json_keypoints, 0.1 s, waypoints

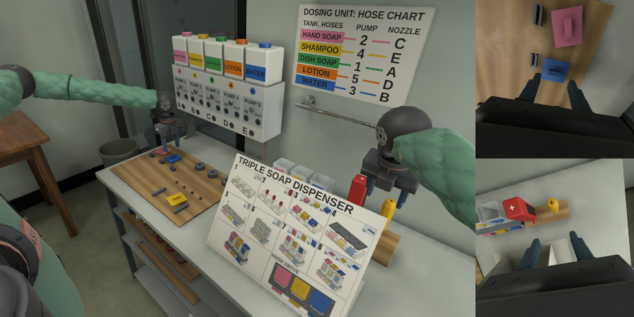R 766 -369 260, 33 1 -94, 1 -100 -1, 57. L 742 494 78, 0 0 -100, 100 -1 0, 53. Base. Camera 163 -458 669, 62 58 -52, 68 -73 0
{"right": {"points": [726.2, -370.1, 372.7, 765.8, -330.3, 259.8, 766.3, -407.6, 259.2]}, "left": {"points": [742.1, 494.5, 198.4, 778.8, 494.0, 78.5, 705.9, 494.9, 78.4]}, "base": [0.0, 0.0, 0.000]}

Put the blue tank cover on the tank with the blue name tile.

{"right": {"points": [725.9, -369.9, 373.0, 765.6, -329.9, 260.2, 766.1, -407.2, 259.5]}, "left": {"points": [742.1, 494.4, 191.8, 778.7, 494.0, 71.9, 705.9, 495.0, 71.8]}}
